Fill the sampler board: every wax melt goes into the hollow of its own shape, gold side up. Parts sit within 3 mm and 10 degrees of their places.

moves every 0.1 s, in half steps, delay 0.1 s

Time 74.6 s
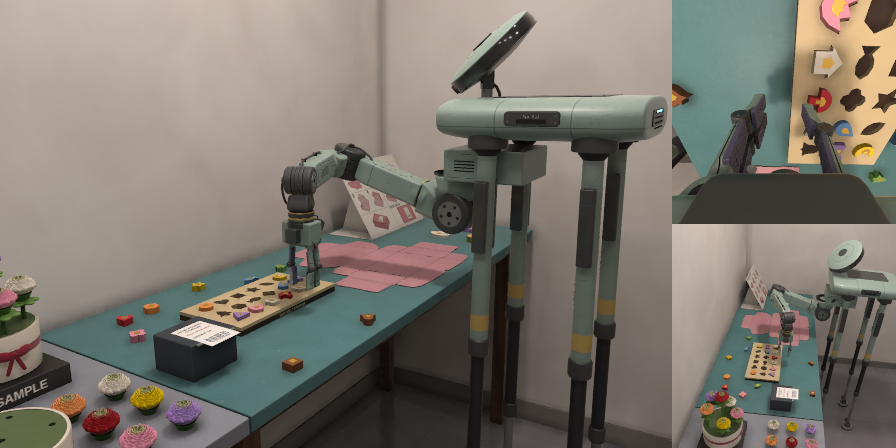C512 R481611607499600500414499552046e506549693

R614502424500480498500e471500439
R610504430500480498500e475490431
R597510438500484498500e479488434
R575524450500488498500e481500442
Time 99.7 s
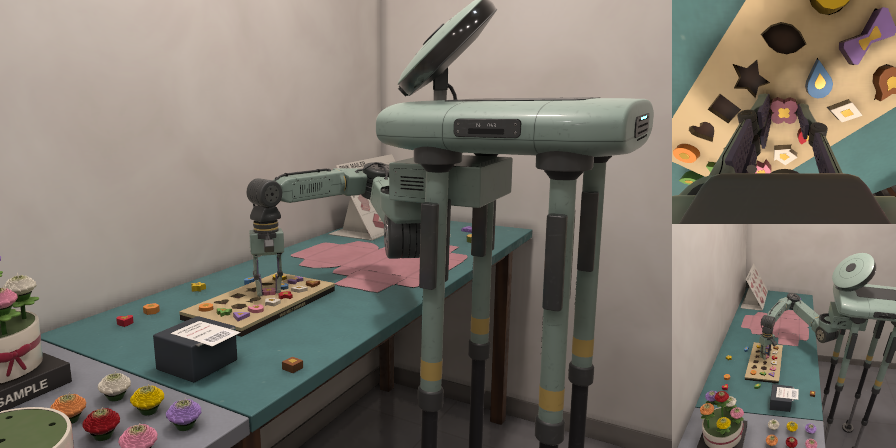C512 R454621624500600500598500520038e528561676

R500500500
R500488500e502486498
R498476500
R490458506
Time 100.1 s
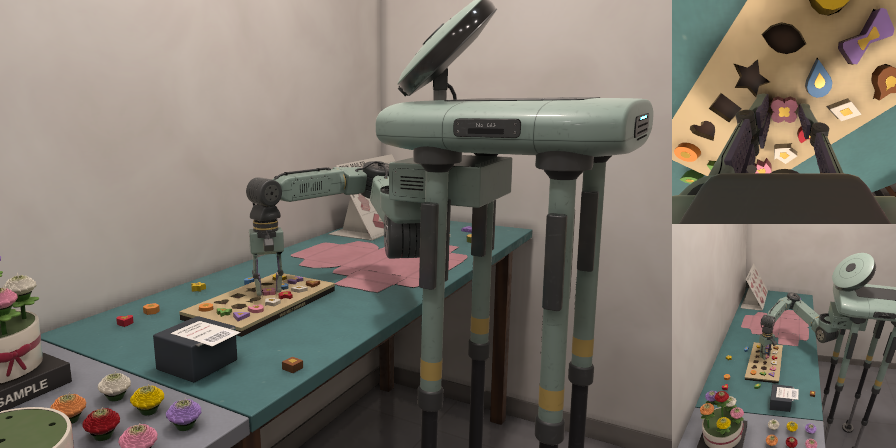C512 R454619624500600500598500520038e528561676

R476454511500498500512
R447464527
R421482538
R397494552500498500500e432500485
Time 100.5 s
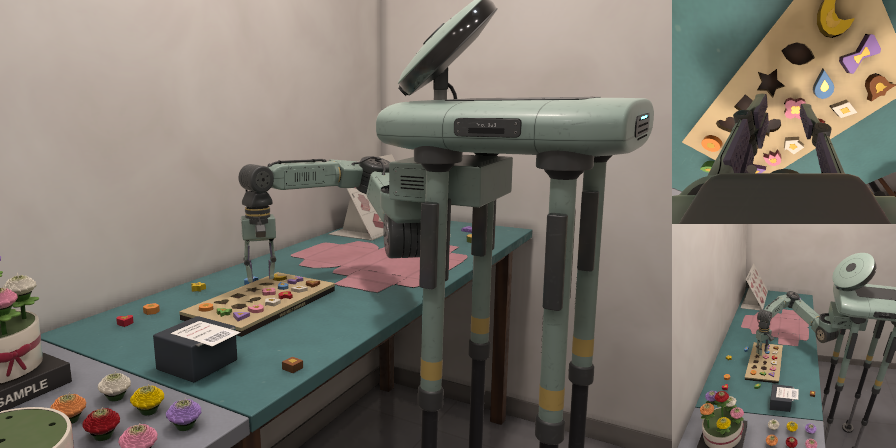C512 R447611628500600500598500521045e526557675

R385500560e422500478
R379500561502496502500
R377500563502496502500
R383506560502496502500e413510464
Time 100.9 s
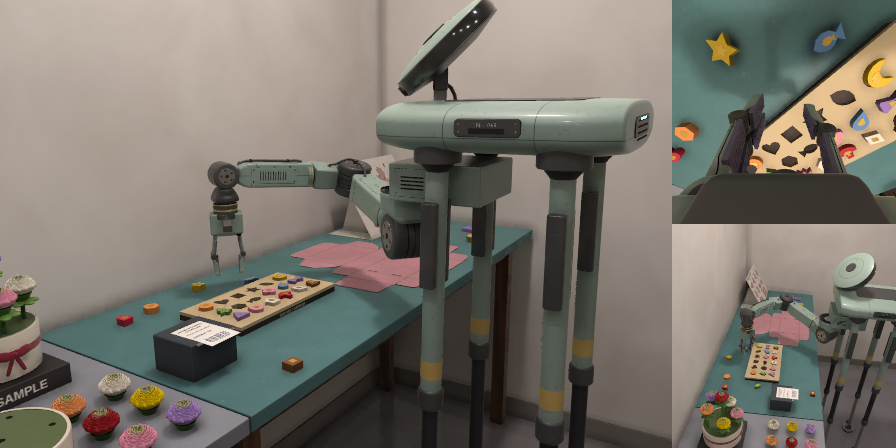C512 R423611639500600499597500523050e510558671

R399512552
R423522538502498502500
R447534527
R474534513
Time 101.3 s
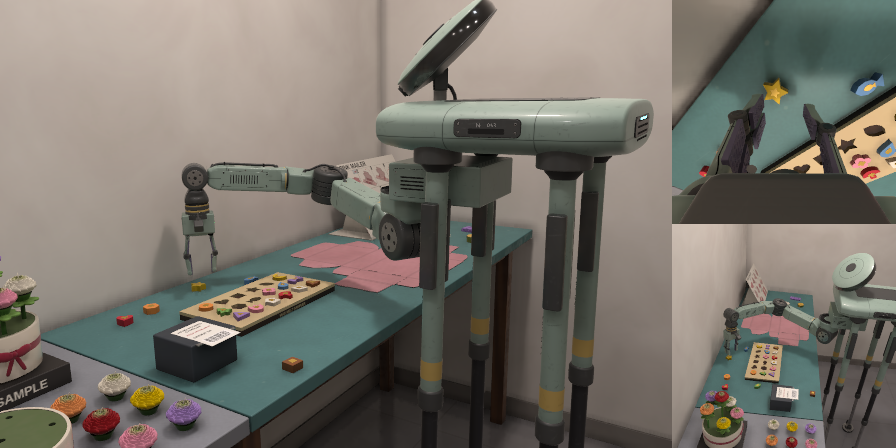C512 R405614649501600499597499524050e494561664

R492524506
R498512500
hold
R500502500
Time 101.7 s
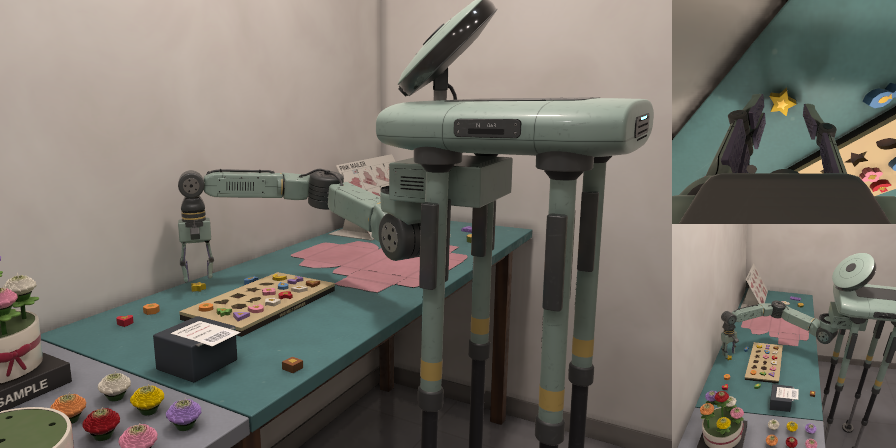C512 R403618650500600500597500524050e492564663

hold
hold
hold
R500514500
R500526500
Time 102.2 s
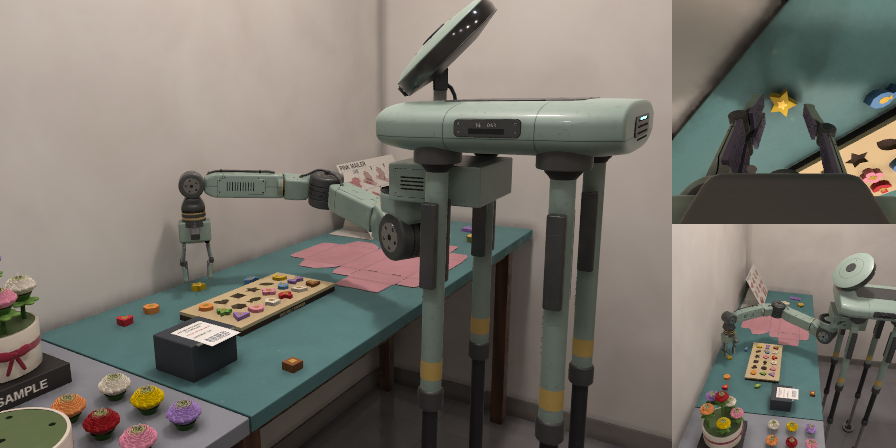C512 R403618650500600500597500524050e492564663

R500530502
R500522500500500500485e502506502
R500510500e500498500
hold
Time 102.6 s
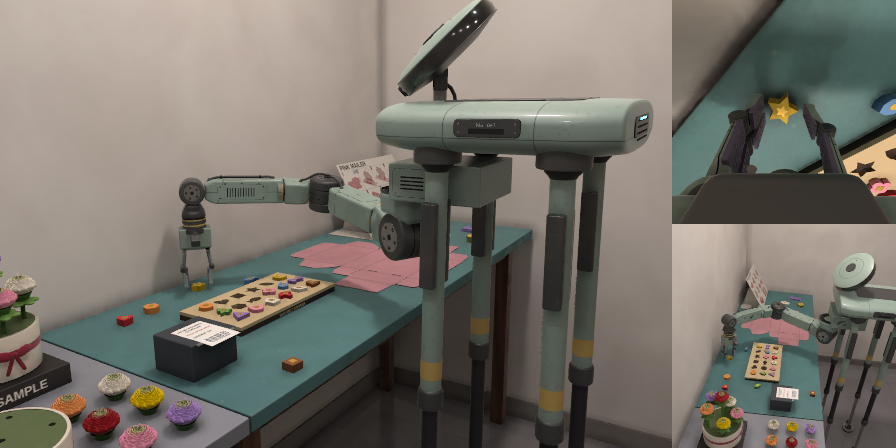C512 R403623650500600500597500524050e492567663

R500500500
hold
hold
R500498500500500500495
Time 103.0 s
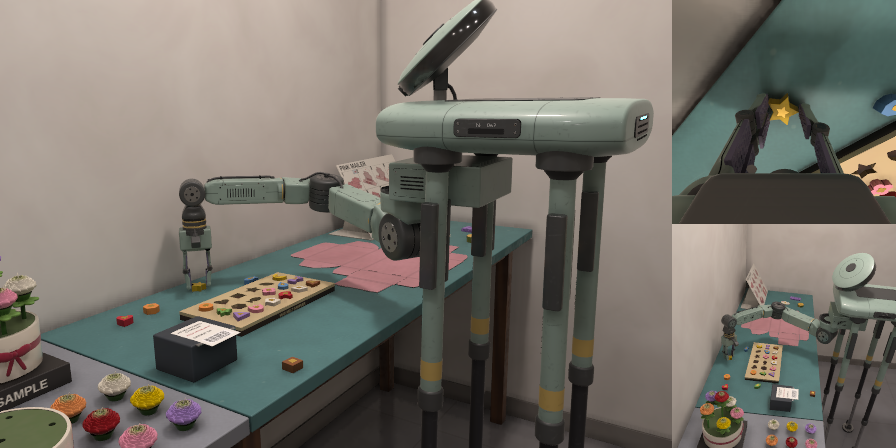C512 R403624650500600500597500524039e492566663

R500488500
R500472500
R508448496
R520432490500502500500
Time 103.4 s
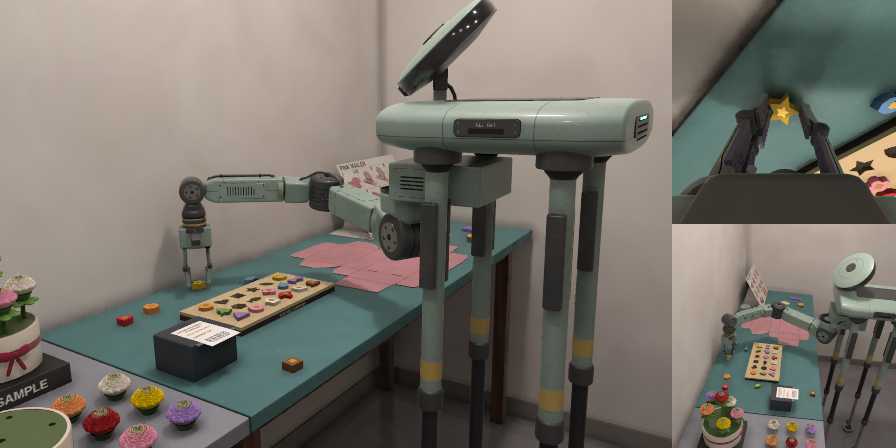C512 R403621650500600500597500524039e492565663

R548438479500506500500e538462515
R577454468500512500500e559462525
R605476454500516500500e583474536
R619492447498518498500e591484536
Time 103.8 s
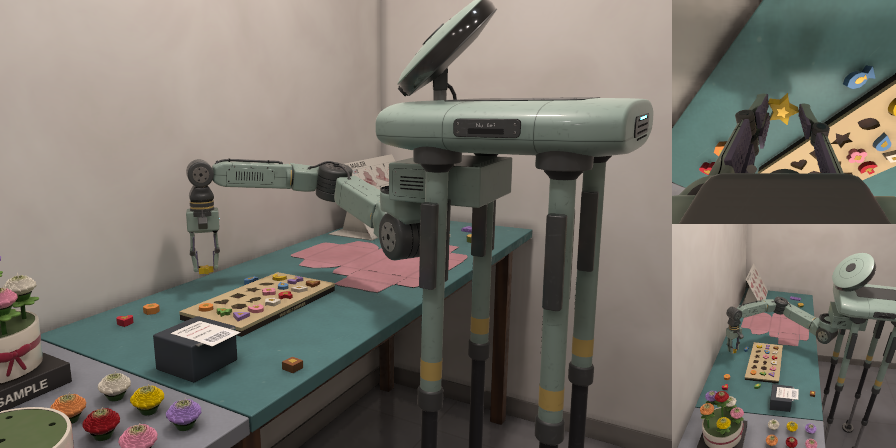C512 R412609646499600501598501520039e500558666

R621504445498518498500e587488530
R611508448498516498500e580492524
R589520458498514498500e562502517
R561532473e542510513
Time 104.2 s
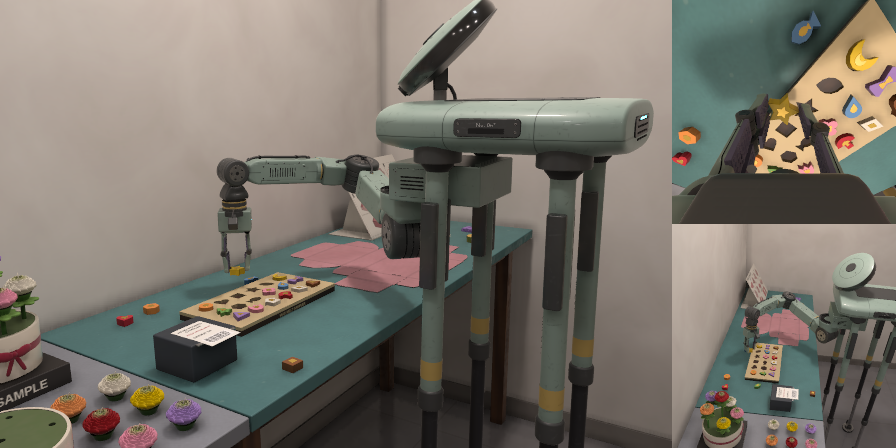C512 R435609635498600501600501509039e518555673

R530534487498504496500
R510524496498502498500
R500514498
hold
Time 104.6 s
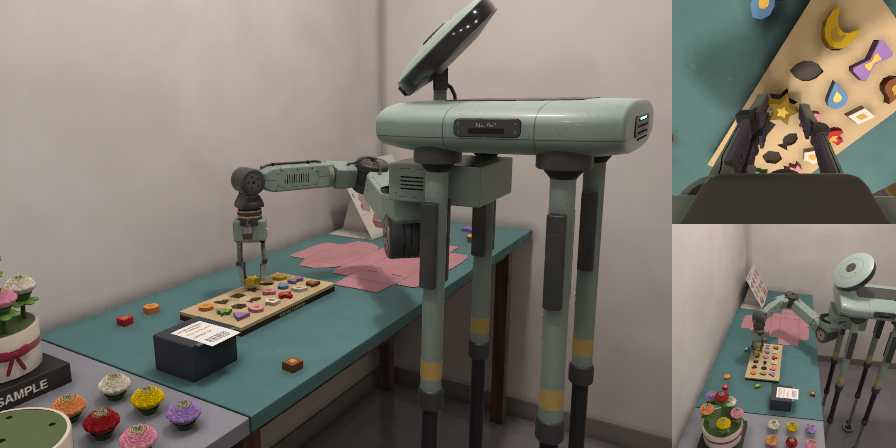C512 R443614632500600500600500504039e523557674

R500500500
hold
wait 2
R500506500
R500512502
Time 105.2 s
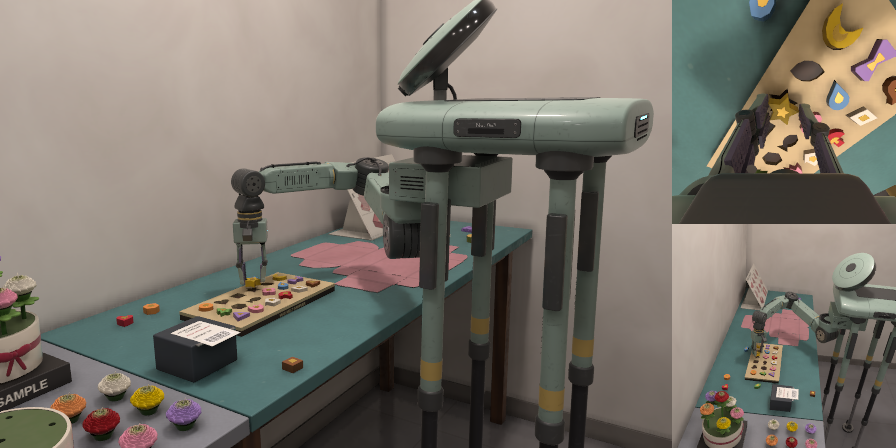C512 R443615632500600500600500504039e523558674

R500514500
R500512500
R500514500
R500514500
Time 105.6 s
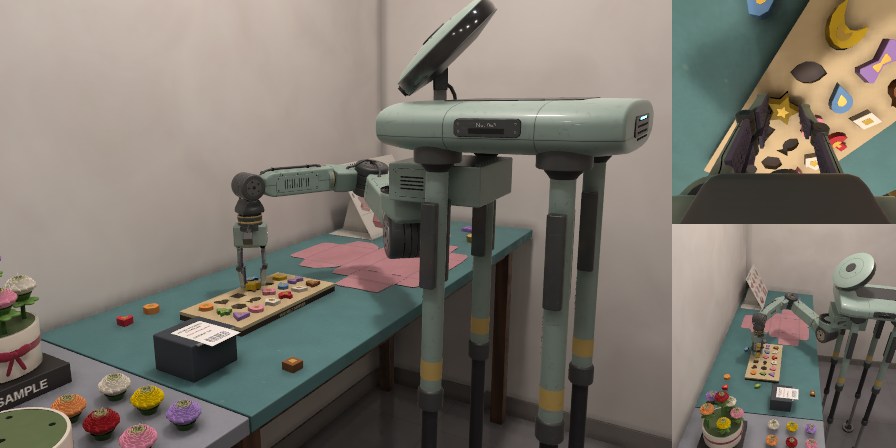C512 R443618632500600500600500504039e523559675

R500510500
hold
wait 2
R500504500
R500506500500502500510
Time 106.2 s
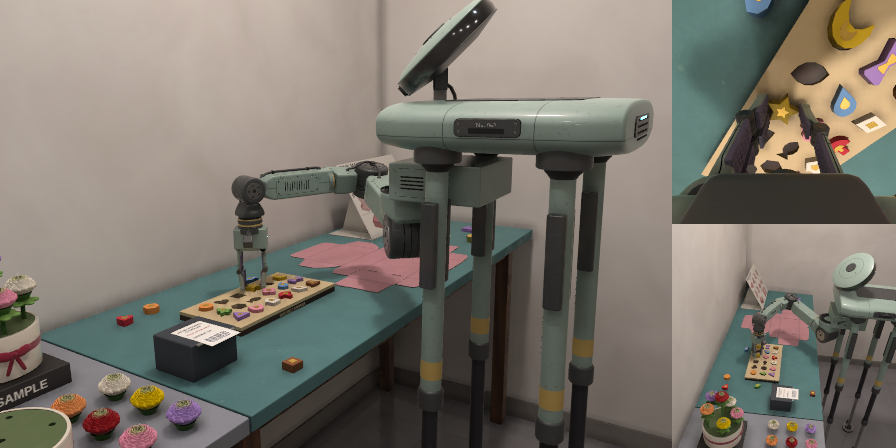C512 R443619632500600500600500504039e523560675

R500506500500502500505
hold
hold
R500498500
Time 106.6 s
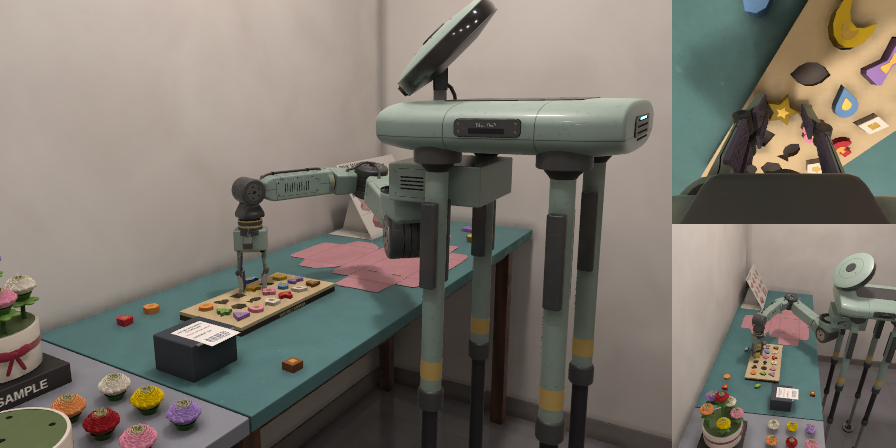C512 R443620632500600500600500503044e523561675

R500486500
R498472502500498500500
R496458512500490500500
R493452530500478500507
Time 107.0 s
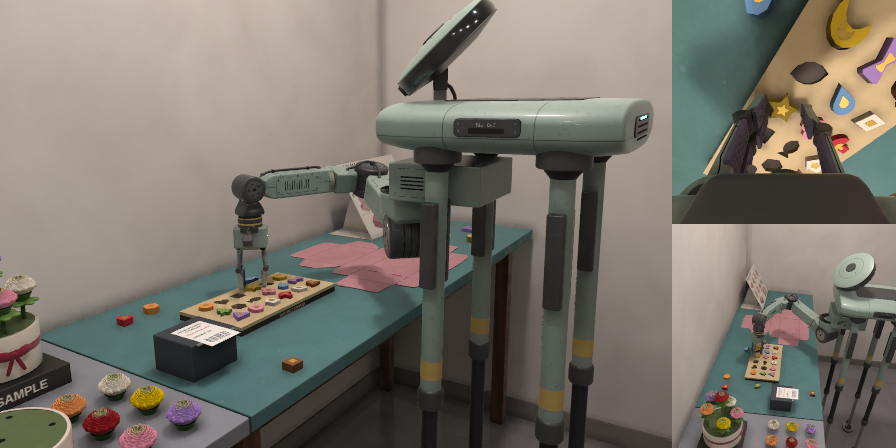C512 R443618632500600500600500504044e523560675

R489466560500458500500e514498502
R484486584500440500500e512510504
R480502602500428500500e508522506
R480508604500426500500
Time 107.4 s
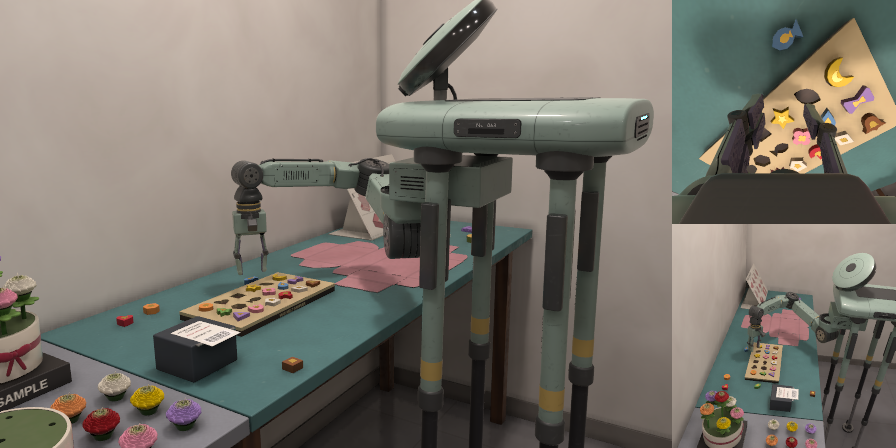C512 R441611643500600500595500530051e525559675

R484522584502440500500
R489534556502458500500
R493534528502478500500
R498526510502492500500
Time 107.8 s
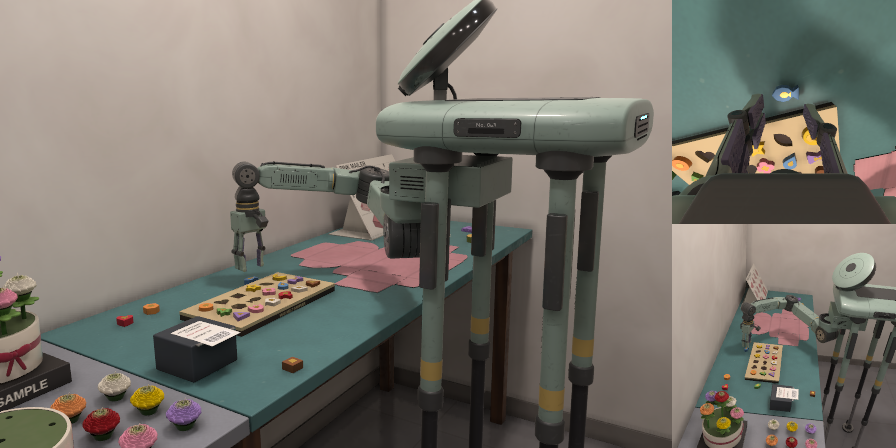C512 R438615660500600499574500567051e526565676

R500512500
hold
hold
R498514500
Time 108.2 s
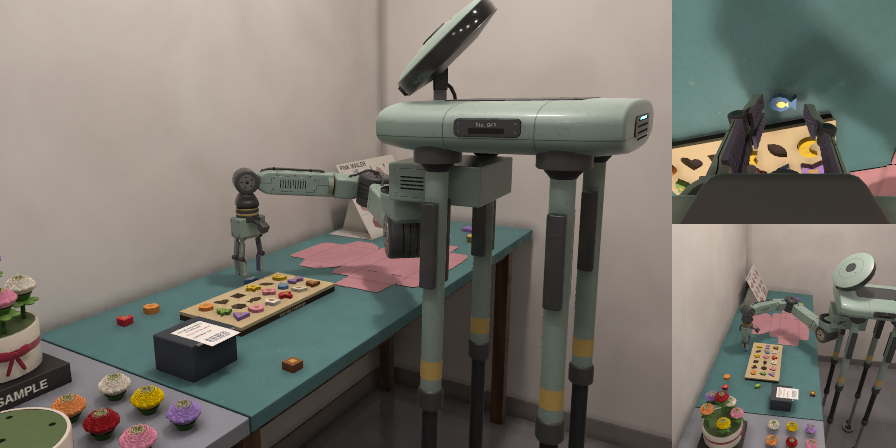C512 R437618661500600500572500569051e526567677

R498528500
R498532500
R500522500500500500483e502502500
Re502498500
